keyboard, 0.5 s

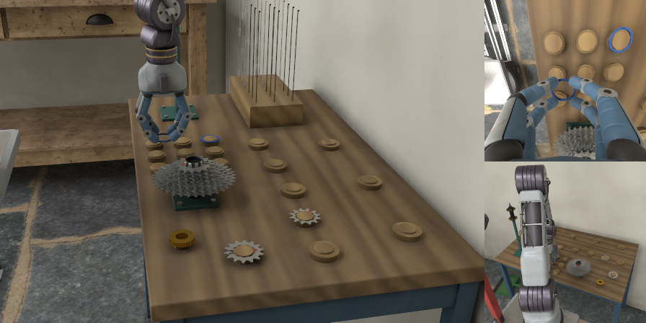R -151 452 1108, -1 100 3, 98 0 19, 15, tips 19 -18 146, 18 14 147, -18 15 146, -18 -20 147. Base. Camera 519, 1 42 91, 100 -1 0

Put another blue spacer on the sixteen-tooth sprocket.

> d52 r32 s113 i2 x15
